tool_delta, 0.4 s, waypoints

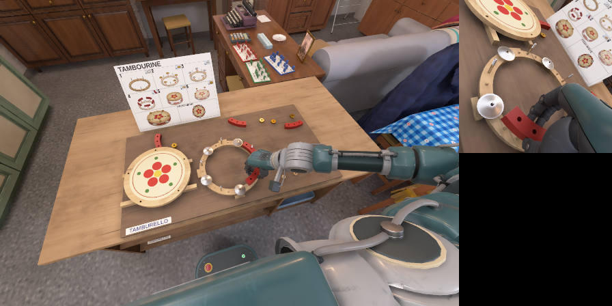R 95 596 285, -1 100 -1, -82 0 58, 18, tips 15 28 124, 24 61 125, 6 62 125, -10 42 56, -22 42 51. Base. Camera 680, 0 84 54, 100 0 0

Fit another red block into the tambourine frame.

R500500506500500500486t503521493i498490497m500490496r500500500l501499501 B500500500
